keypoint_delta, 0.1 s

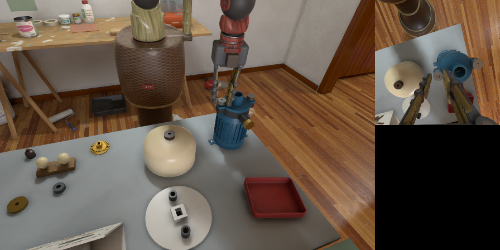R 125 380 593, 0 100 1, 100 0 7, 33. Base. Camera 583, 2 64 76, 100 -3 0

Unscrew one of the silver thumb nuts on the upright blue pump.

R499499500507500529495500473 B500500500
